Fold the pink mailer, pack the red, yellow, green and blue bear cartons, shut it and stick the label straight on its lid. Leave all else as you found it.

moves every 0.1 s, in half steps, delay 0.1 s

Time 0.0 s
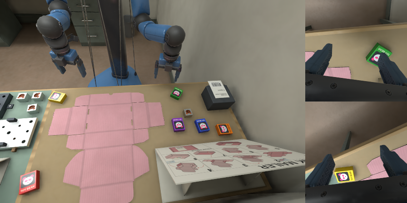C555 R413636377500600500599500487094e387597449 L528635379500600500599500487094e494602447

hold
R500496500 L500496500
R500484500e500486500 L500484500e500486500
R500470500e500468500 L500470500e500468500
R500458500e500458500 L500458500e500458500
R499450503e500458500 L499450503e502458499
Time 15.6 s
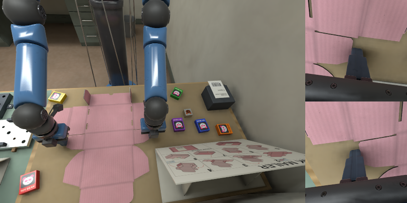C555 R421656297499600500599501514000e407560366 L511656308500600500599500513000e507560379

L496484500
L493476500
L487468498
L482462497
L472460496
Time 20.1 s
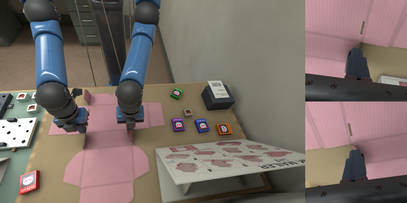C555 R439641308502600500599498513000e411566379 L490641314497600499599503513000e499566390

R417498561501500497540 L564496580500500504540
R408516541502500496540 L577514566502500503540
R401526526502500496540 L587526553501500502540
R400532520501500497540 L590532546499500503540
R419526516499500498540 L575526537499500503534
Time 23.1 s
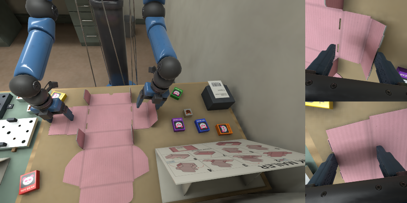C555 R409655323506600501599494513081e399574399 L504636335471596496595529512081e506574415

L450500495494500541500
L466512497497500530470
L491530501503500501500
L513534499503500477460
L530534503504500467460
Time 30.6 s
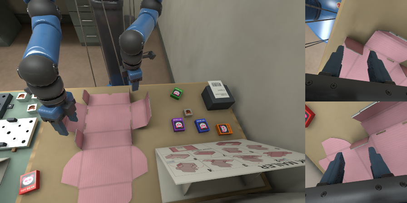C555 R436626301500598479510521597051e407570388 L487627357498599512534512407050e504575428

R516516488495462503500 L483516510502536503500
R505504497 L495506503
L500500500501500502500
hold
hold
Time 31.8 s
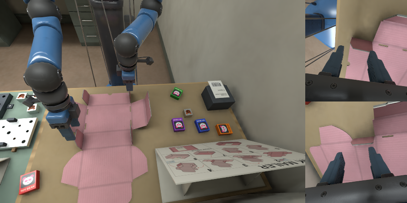C555 R439629299503597476488524596051e408570387 L483630360498599514512514402050e504575429

R491542482 L494516501515498502500
R494540485500498500500 L493522500515498502500
R498528492 L494524501510498501500
R499520498 L496524505
R499520503 L498522504
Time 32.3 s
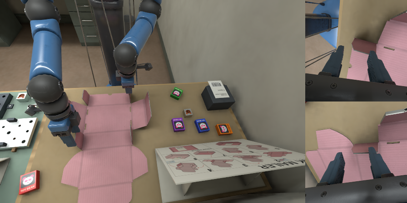C555 R438637295503597476486524596051e408569384 L482635360497597524514524404050e503575424

R499520503 L500520500
L502522496503500501500
L505518485507500500500
R499520503 L508516474514500501500
R499518514496500500500 L511518463520500502500
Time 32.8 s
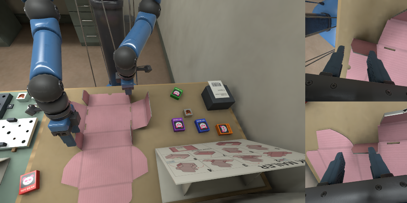C555 R437637295504597475486525596049e409568383 L482637359496597525513525404048e503575422

R500516528490500499500 L514522457523500503500
R501518541487500498500 L515528459523500503500
R498522548485500498500 L512532462520500502500
R495530550485502498500 L511532468
R493534551487502498500 L510530473503500498500
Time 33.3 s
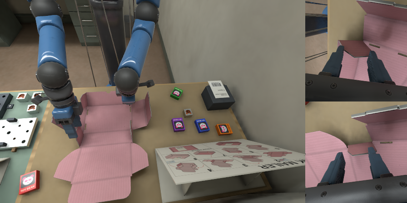C555 R437636303505593463487538592049e405573396 L484638346494592539512539409050e500571402

R493538551 L507520473484500496500
R494534541507500500500 L508516463462500495500
R494522536525500504500 L508518463454500493500
R492520545544500507500 L508520467451500492500
R491522547553500508500 L506518475449498493500
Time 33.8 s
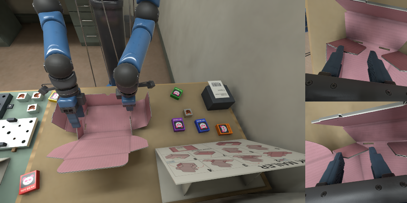C555 R436638314505594467487534593052e401574406 L485638337498599516513516402050e500571404

R492524545553500508500 L505518481451498492500
R491526540546500507500 L505516481454500493500
R492528530539500507500 L504516484457500495500
R493528523529500506500 L503518489477500497500
R495526515520500502500 L501520495502500499500
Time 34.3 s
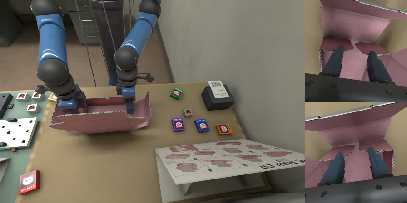C555 R435638324499600501486499599050e405573396 L486637332503597476514475404049e503575422

R496520505 L503526493522500501500
R497514495 L503530493531500505500
R498512492505502501500 L503528493528500504500
L503524493523500503500
hold
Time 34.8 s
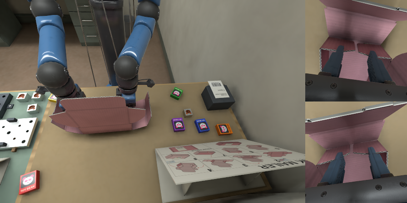C555 R434639326499600507486493599050e405572395 L486639332500600497514497401050e501573412

hold
hold
R498474492501508497500
R496438486497520495510
R495432484490538487500 L503520498
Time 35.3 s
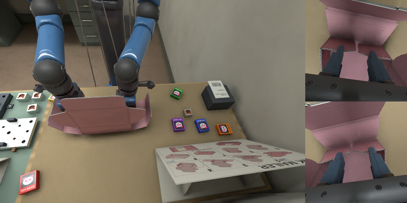C555 R434635325501600506490494599051e405573395 L486639331500600499514499401049e501573409

R493446488484552481500
R485454486482560481500
R476460484481562479500
R467472480481560479500
R459484478481560479500
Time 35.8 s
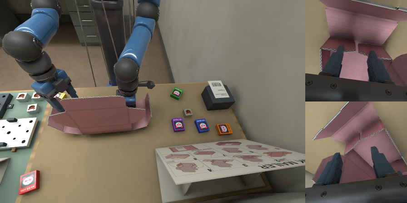C555 R429620322517597484542508591060e400574406 L486639331500600499514499401049e501573409

R454494478481560479500
R453500479481560479500
R451504480481560479500
R451504480480560482500
R453502479480560482500
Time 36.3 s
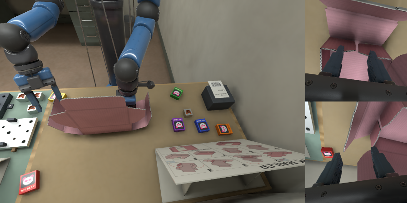C555 R416619318518588455586508550060e396575421 L486639331500600499514499401049e501573409

R450504479482556481500
R438510474486542485500
R433522473493524492500
R455554476496510498500
R490580483
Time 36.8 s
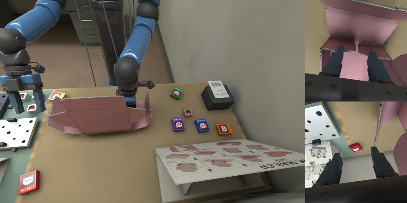C555 R399622312508579439599500513060e397574427 L486639331500600499514499401049e501573409

R527552495
R553508503
R562488507
R564488506
R563488504
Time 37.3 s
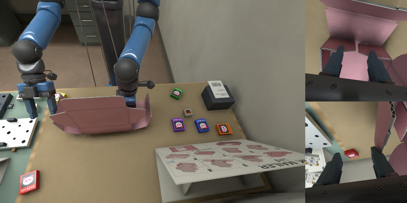C555 R410629313508578439599500513060e396574427 L486639331500600499514499401049e501573409

R563486504
R565490503
R564494502
R562502503
R560514504
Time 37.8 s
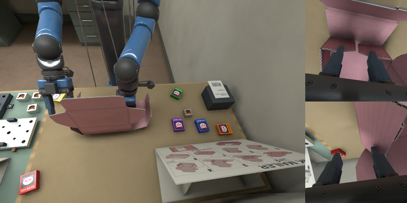C555 R427625315508579439599500513060e394574425 L486639331500600499514499401049e501573409

R553530503
R545544501
R528556500
R513564499
R505566497
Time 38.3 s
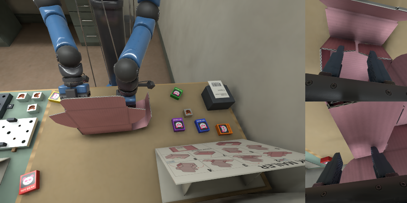C555 R438636316508578438599500513060e394575420 L486639331500600499514499401049e501573409

R498566497
R490554494
R487536494503500501460
R492520495501500502460
R498508497500500500460
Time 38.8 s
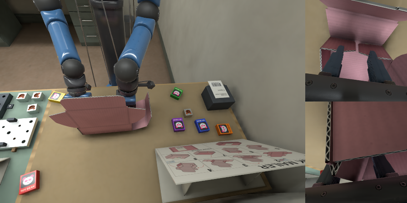C555 R436649316508579439599500513059e396575417 L486639331500600500514500401050e501573409

R499504498500500500460
R495504496501502502462 L503520498502500499500
hold
hold
R502504496499500503500
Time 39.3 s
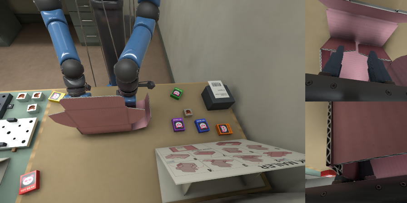C555 R436649316509579439599499513015e396575417 L486639331500600500514500401050e501573409

R502504496
hold
hold
hold
hold
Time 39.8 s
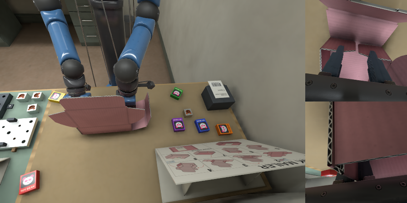C555 R436649316508579439599500513013e396575417 L486639331500600500514500401050e500573409

hold
hold
hold
hold
hold
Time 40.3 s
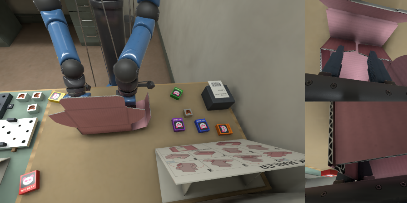C555 R436649316508579439599500513013e396575417 L486639331500600500514500401050e501573409

hold
hold
hold
hold
hold
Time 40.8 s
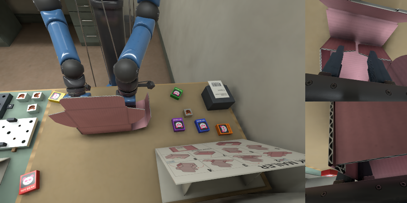C555 R436649316508579439599500513013e396575417 L486639331500600500514500401050e501573409

L505482497498492504500
L507446496492482507510
L510434494486464511500
L514444496480448514500
L523456496477442516500
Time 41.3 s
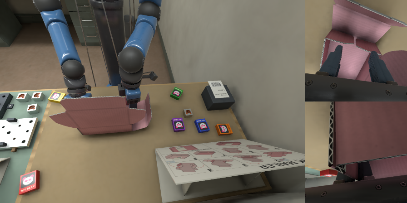C555 R436649315508579439599500513012e396575417 L488629330495600492534494406060e502574413

L536466495476442519500
L545480494478442518500
L551490495478442518500
L552498497477442516500
L552500497477442516500
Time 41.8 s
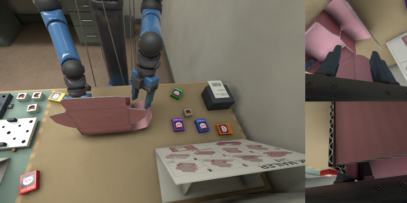C555 R436649315508579439599500513012e396575417 L500622329490593465580487442060e504575427

L552500497477442516500
L552500497477442516500
L552500497475440517500
L555502498477444516500
L566510498486460511500
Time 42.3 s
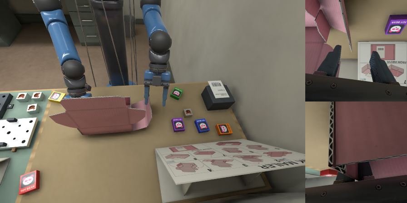C555 R436649315508579439599500513012e396575417 L514622328502582443600495497060e503574440

L572522496491478505500
L547552493
L512576493500498500500
L474544492
L448496491
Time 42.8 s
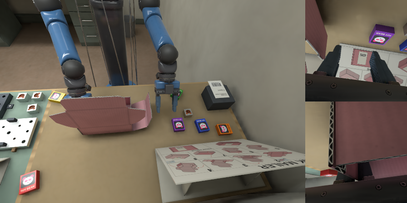C555 R436649316508579439599500513012e396575417 L525634327508579439599500512060e501574439

L438476493
L438476493
L438480493
L438480490
L437484491
